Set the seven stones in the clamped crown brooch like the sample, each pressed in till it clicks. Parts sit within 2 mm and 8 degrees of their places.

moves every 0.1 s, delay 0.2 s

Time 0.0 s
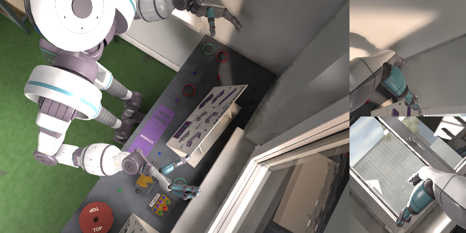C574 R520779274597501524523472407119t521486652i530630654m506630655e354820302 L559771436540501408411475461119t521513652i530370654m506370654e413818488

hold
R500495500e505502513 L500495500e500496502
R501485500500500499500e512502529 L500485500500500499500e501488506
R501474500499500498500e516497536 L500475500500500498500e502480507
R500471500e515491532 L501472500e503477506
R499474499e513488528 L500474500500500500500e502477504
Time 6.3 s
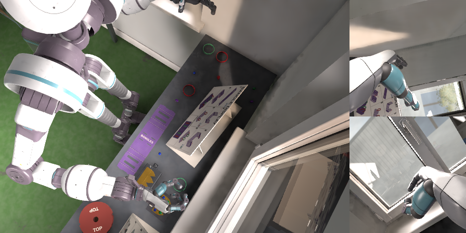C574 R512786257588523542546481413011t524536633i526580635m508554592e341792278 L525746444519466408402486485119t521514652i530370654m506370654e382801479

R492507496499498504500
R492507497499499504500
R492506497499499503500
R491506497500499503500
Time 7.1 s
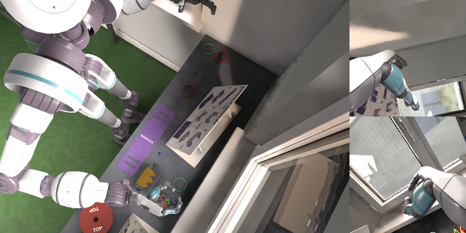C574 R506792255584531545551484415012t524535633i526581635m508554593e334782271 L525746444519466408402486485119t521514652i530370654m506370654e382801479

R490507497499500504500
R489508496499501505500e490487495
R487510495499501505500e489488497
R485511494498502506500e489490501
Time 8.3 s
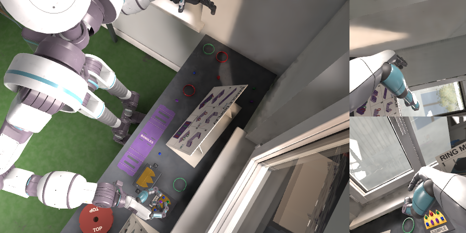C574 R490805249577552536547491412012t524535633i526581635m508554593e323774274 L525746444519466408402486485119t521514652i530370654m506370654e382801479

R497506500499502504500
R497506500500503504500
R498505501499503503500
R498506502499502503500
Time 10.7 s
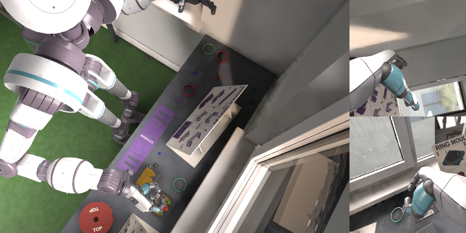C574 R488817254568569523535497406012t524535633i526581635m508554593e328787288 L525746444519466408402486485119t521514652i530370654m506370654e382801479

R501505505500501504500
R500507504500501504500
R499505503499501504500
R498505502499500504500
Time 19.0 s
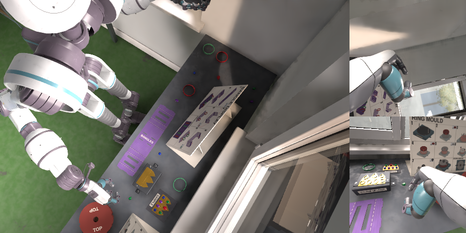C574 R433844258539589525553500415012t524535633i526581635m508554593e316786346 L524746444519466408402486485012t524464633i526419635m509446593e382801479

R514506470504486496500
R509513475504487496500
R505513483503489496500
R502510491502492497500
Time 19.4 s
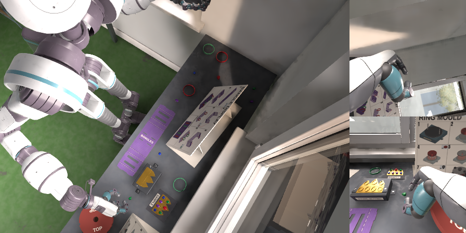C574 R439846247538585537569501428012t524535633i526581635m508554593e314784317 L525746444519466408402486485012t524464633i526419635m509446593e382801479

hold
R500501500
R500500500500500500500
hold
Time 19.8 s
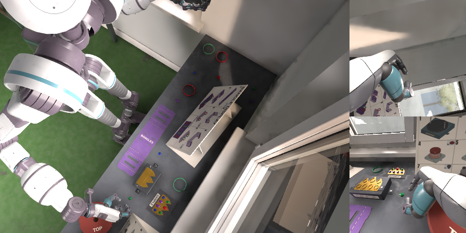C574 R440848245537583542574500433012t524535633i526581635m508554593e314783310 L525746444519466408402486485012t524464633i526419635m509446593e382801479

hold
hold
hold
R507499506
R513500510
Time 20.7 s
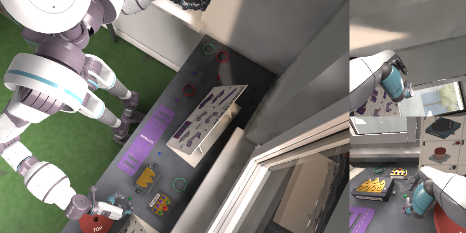C574 R444849248537583542575500433012t524535633i526581635m508554593e316785310 L525746444519466408402486485012t524464633i526419635m509446593e382801479

R502515500
R500512500e504505504
Re504504503
R500503500
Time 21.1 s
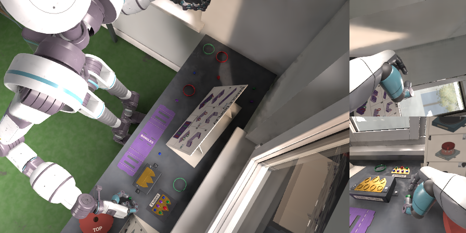C574 R448854249537583543575500434012t524535633i526581635m508554593e319788310 L525746444519466408402486485012t524464633i526419635m509446593e382801479

hold
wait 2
R499499500t499503501i500497500
R499496500t500505501i501495500
R499496500
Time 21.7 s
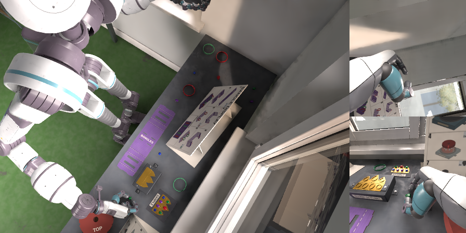C574 R448855249537583542575501434012t525536633i526581635m508554593e320788310 L525746444519466408402486485012t524464633i526419635m509446593e381801479

Ri500495500
Rt500502500i500495500
Rt500502500i501495500
Rt500503500i501495500
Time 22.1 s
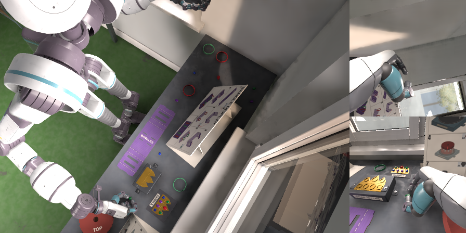C574 R447854249537583542575500434004t524540634i527576635m508554593e319788310 L525746444519466408402486485012t524464633i526419635m509446593e382801479

Rt500504500i501495500
Rt499504499i500495500
Rt500501499i500498499m500500499
Rt500503497i500497497m500500497
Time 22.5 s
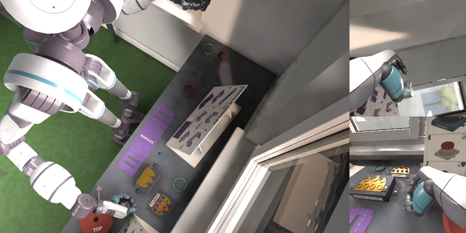C574 R447853249537583542575500434000t524542634i527570636m508554593e319788310 L525746444519466408402486485012t524464633i526419635m509446593e382801479

Rt501505497i501495496m500499496
Rm500500496
Rt501507497i501494497m500500496
Rm500500496
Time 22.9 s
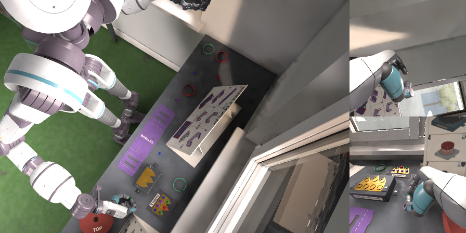C574 R447854249537583542575500434000t524542633i527570635m508554590e319788310 L525746444519466408402486485012t524464633i526419635m509446593e382801479

Rm500500496
hold
Rt501505498i501495498m500500496e492489486
Ri501496498m500500496e485477471
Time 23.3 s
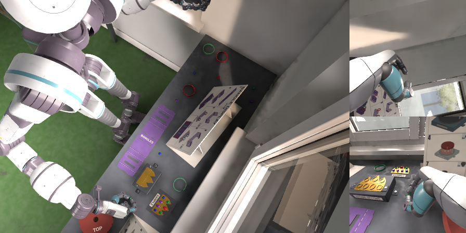C574 R447854249537583542575500434000t524542633i527570635m508554585e319788310 L525746444519466408402486485012t524464633i526419635m509446593e382801479

Rt501504498e483471465
R501500500m500501499e486471465
Rt500504499i500497499m500501501e489471464
Rt500503499m500500502e491471465
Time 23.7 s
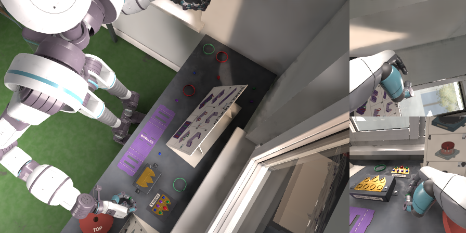C574 R447853248537583542575500434000t524542634i527570636m509554581e314780301 L525746444519466408402486485012t524464633i526419635m509446593e382801479

Rm500500502e493471466
Rm500500502e496470464
Re498471466
Rm500500502e501471466
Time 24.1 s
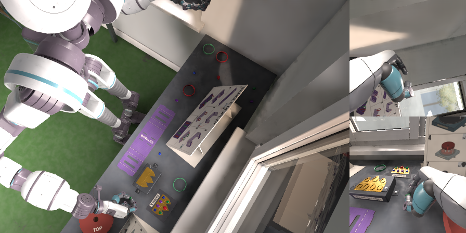C574 R448853248537583542575500434000t524542634i527570636m508555582e311768286 L525746444519466408402486485012t524464633i526419635m509446593e382801479

Re502473468
Re505474469
Ri501497498e506478473
Re507482477
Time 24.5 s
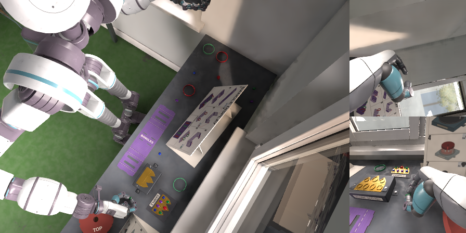C574 R447854248537583542575500434000t524542634i527570636m508555585e311754268 L525747444519466408402486485012t524464633i526419635m509446593e382801479

Re506482479
R499502501e506486483
Re506489486
hold
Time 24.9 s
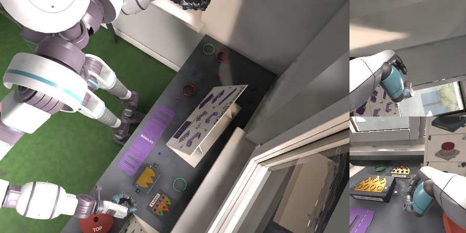C574 R447854248537583542575500434000t524542633i527570636m508555585e313748262 L525746444519466408402486485012t524464633i526419635m509446593e382801479

Re504490489
hold
Re506493490
hold
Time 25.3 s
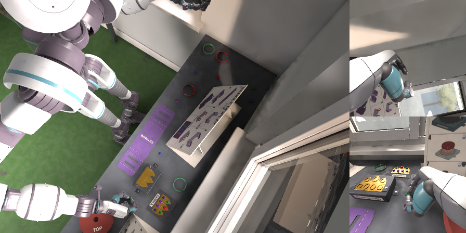C574 R447854249537583542575500434000t524542633i527570636m508555585e315744257 L525746444519466408402486485012t524464633i526419635m509446593e382801479

Re504493492
hold
hold
Re504496494
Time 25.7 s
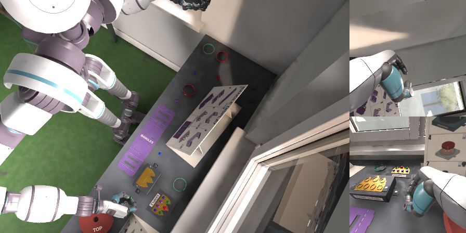C574 R447854249536583542575500434000t524542633i527570636m508555585e317741253 L525747444519466408402486485012t524464633i526419635m509446593e381801480

hold
hold
hold
R500490500500501500500e497495501
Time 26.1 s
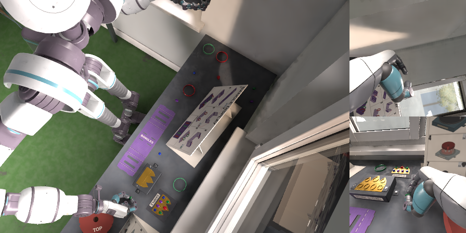C574 R447854249537583542575500434000t524542633i527570636m508555585e318740251 L525746444519466408402486485012t524464633i526419635m509446593e382801479

R501481501500504500500e490493507
R502477502500509501500e482505523
R502478503500514501500e474522543
R503479505500518501500e472536558
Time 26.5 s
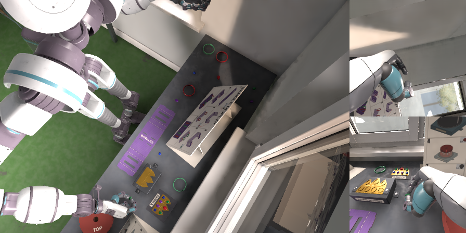C574 R448850248538583541574500432000t524542633i527570636m508555585e316738252 L525746444519466408402486485012t524464633i526419635m509446593e382801479

R504482506500520502500e480547565
R505487507500520502500
R506490507500520501500
R508492508500520501500
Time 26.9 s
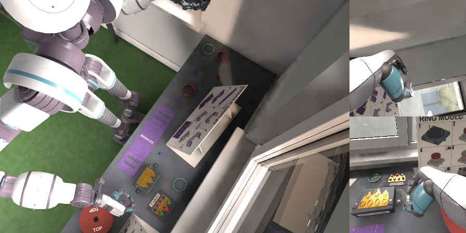C574 R449841250545584530552503415000t524542634i528570636m508555585e305756281 L524746444519466408402486485012t524464633i526419635m509446593e381801479

R508494508501520501500
R508495508500520500500e520549563
R508496508500520500500e526546561
R508496508500520501500e531542554
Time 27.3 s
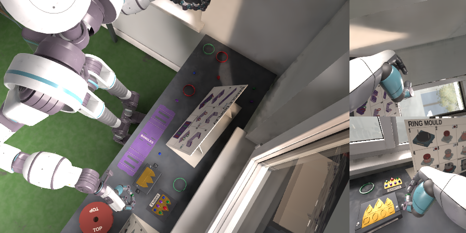C574 R452837253551584517525504403000t524542634i528570636m508555585e310778308 L525746444519466408402486485012t524464633i526419635m509446593e382801479

R509497508500520501500e528532535
R509499508499521500500e524524520
R509498508499520500500e524521511
R509499509499520500500e524520505
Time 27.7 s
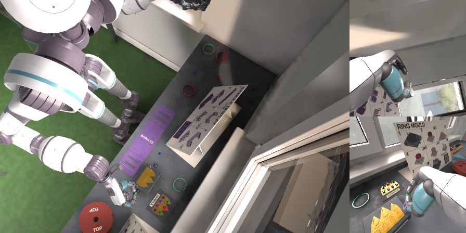C574 R455836255554584504500505400000t524542634i528570636m508555585e318789323 L525746445519466408402486485012t524464633i526419635m509446593e381801479

R510499509499520500500e525520500
R510501511499520500500e527519496
R509503512498520501500e528519493
R509505514498519501500e529519496
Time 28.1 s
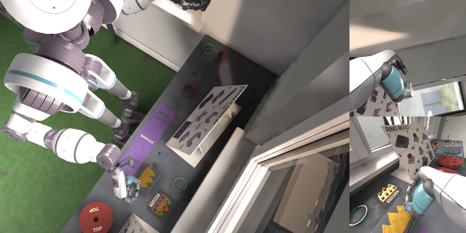C574 R459835258553583484467503406000t524542634i528570636m508555585e331800326 L525746444519466408402486485012t524464633i526419635m509446593e382801479

R508506516498517501500e529518499
R507506514499514500500e525514495
R506506511499511501500e519510490
R504504506e511505490
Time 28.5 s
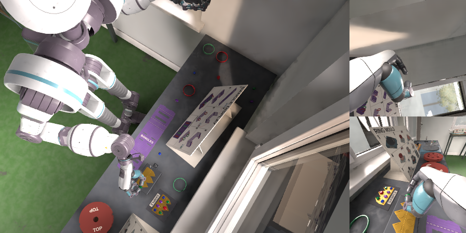C574 R462836264547583468443501418000t524542634i528570636m508555585e342806326 L525746444519466408402486485012t524464633i526419635m509446593e382801479

R502502502500502501500e504502495
hold
hold
hold
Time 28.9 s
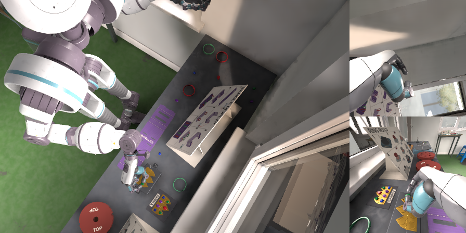C574 R463837265544583464437500423000t524542634i528570636m508555585e345808323 L525746444519466408402486485012t524464633i526419635m509446593e382801479

hold
hold
R504503498
R507507496501499500500
R506509497
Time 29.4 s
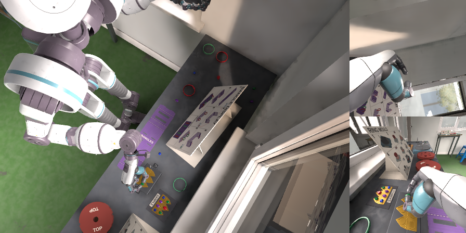C574 R463837266543583464437500423000t524542634i528570636m508555585e345808323 L525746444519466408402486485012t524464633i526419635m509446593e382801479

R503509499
R501507500
R500505500
hold
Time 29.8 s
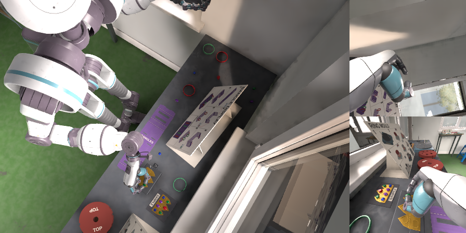C574 R465841265544583465437500422000t524542634i528570636m508555585e347809323 L525746444519466408402486485012t524464633i526419635m509446593e382801479

Rt501502500i500498499
R500501500t500501500i500499500e498499491
R500502500t500499500i500501500e498498486
Re499498489
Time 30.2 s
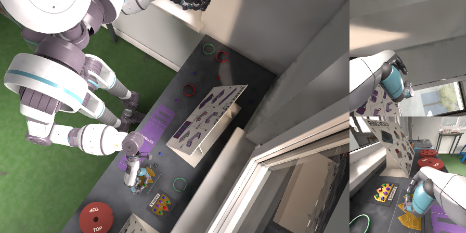C574 R465842265544583465437500422000t524542634i527570636m508555585e346808322 L525746444519466408402486485012t524464633i526419635m509446593e382801479

Rt500499500i500502500
Rt500498500i500503500m500500501
Rt500495500i499507500m500499504
Rt500493500i499509500m500499506
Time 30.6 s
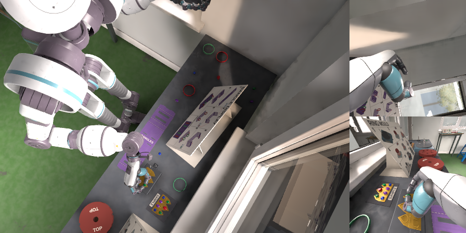C574 R465842265544583465437500422002t524541634i527572636m508555585e346808319 L525746444519466408402486485012t524464633i526419635m509446593e382801479

Rt500495500m500500506
Rt500498500
hold
R500499501m500500501
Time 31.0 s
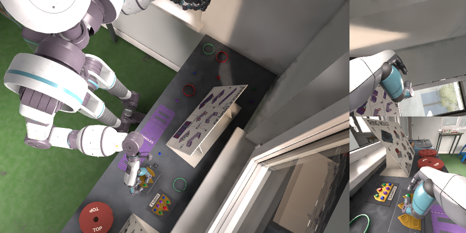C574 R465842265544583465437500422011t524535634i526580636m508554590e346808319 L525746444519466408402486485012t524464633i526419635m509446593e382801479

R500492502499498500500
R502485505499496500500m500500501
R506483515498492499500e493496494
R510486527497488499500e490494493
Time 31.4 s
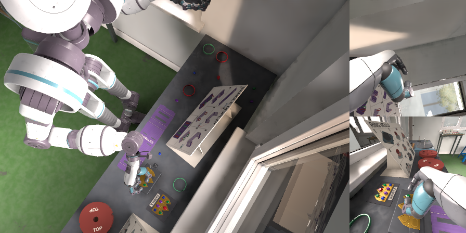C574 R466840265544583466439500421012t524535634i526581636m508554592e345808319 L525746444519466408402486485012t524464633i526419635m509446593e382801479

R514490539496485498500e488493494
R518493546496483497500e490493495
R520496549496481497500e491494494
R520497550496480497500e493494493
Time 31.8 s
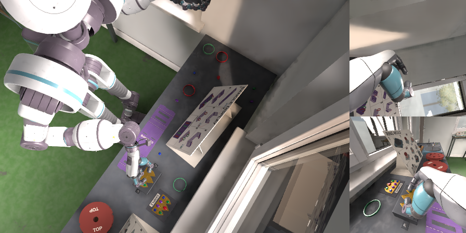C574 R471835278551580470454497411012t524535634i526581636m508554593e342806317 L525746444519466408402486485012t524464633i526419635m509446593e382801479

R520499550497480497500e496496492
R521500550498480497500e499498490
R520502549499480498500e502499488
R521501548500480498500e505500487
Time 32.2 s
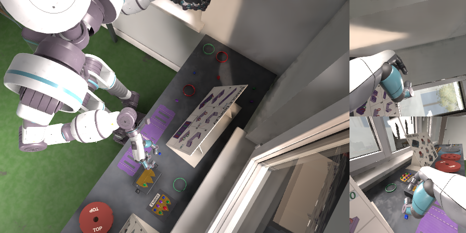C574 R480833299561577481480493402012t524535634i526581636m508554593e340804315 L525746444519466408402486485012t524464633i526419635m509446593e382801479

R521501548500480498500e508502487
R521502547500480498500e511503486
R521503547500480499500e513504486
R522502546501480499500e517505486
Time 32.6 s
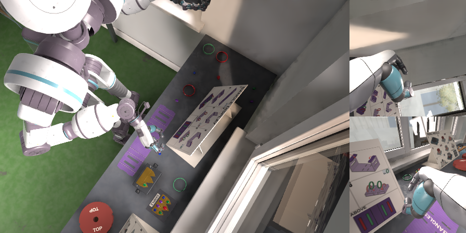C574 R488834321565576498507491401012t524535634i526581636m508554593e342805311 L525747444519466408402486485012t524464633i526419635m509446593e382801479

R521504546501479500500e519506486
R521504546501479501500e522507485
R522504545501480501500e526508486
R522504545501480501500e529508486
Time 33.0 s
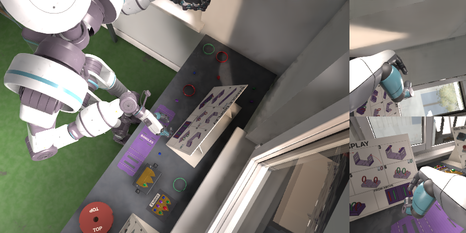C574 R498835344563576518538491408012t524535634i526581636m508554593e352808305 L525747444519466408402486485012t524464633i526419635m509446593e382801479

R522506545501479501500e532509487
R523506544501479502500e536509487
R523506544501480503500e540509488
R524505544501480502500e544508489
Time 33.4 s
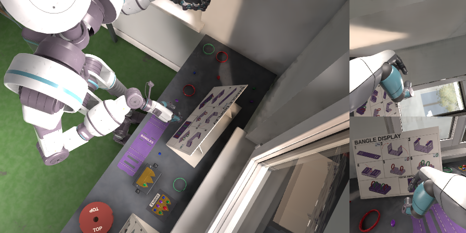C574 R506837361555577533560492420012t524535634i526581636m508554593e361811302 L525747444519466408402486485012t524464633i526419635m509446593e382801479

R524507545501480503500e547507491
R524508544500480503500e550506492
R525508544500480503500e553504493
R524510544499480504500e555503495
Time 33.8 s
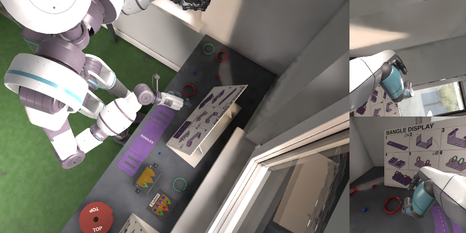C574 R516840383539579547582494442012t524535634i526581636m508554593e384816299 L525746444519466408402486485012t524464633i526419635m509446593e382801479

R525509544499480503500e558500496
R525510542499480503500e559498497
R524510538499481503500e557495498
R521509534499482503500e553493498
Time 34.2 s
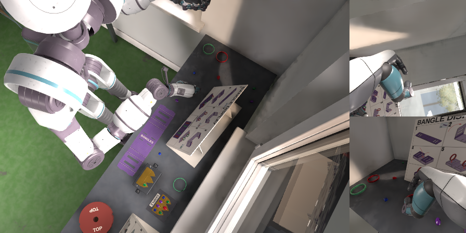C574 R525844402521582554595497468012t524535634i526581636m508554593e407816298 L525746444519466408402486485012t524464633i526419635m509446593e382801479

R515507525499485502500e543491496
R509507516500489502500
R505503507500494501500
hold
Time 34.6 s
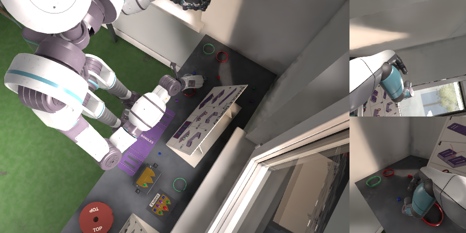C574 R530848413507583555599499488012t524535634i526581636m508554593e425813298 L525746444519466408402486485012t524464633i526419635m509446593e382801479

hold
hold
hold
hold
hold
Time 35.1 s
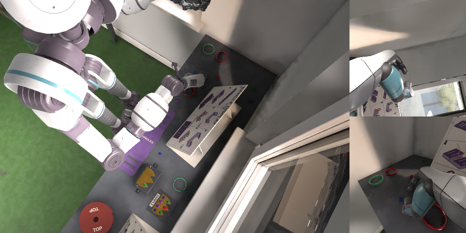C574 R531848413506583555600500490012t524535634i526581636m508554593e426813297 L525746444519466408402486485012t524464633i526419635m509446593e382801479

R502500501500496500500
R504499502500491500500
R507498501501487500500
R507498501501485501500
R507498501500484501500
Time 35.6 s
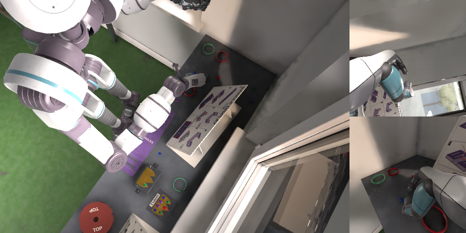C574 R532848414501583555600499498012t524535634i526581636m508554593e430811295 L524746444519466408402486485012t524464633i526419635m509446593e382801479

R506498502500482500500
R505499502501481500500e543471477
R505500502501482501500e544468479
R504501501501483501500e541469484
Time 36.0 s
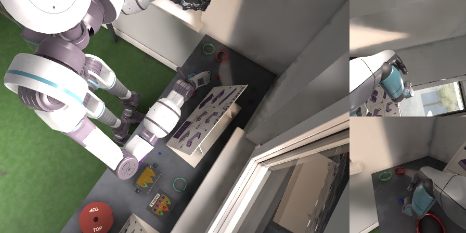C574 R534847415486583554597499526012t524535634i526581636m508554593e448800285 L525746444519466408402486485012t524464633i526419635m509446593e382801479

R503501501501483501500
R502501501500486501500
R502500501500490500500
R501500500501494500500
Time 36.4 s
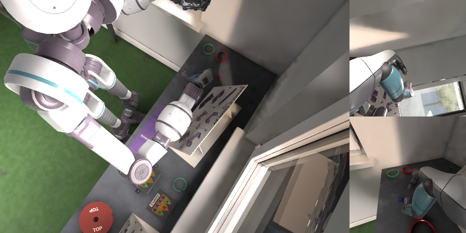C574 R534848415475583550589500545012t524535634i526581636m508554593e460791280 L525746444519466408402486485012t524464633i526419635m509446593e382801479

hold
R500500499
hold
hold
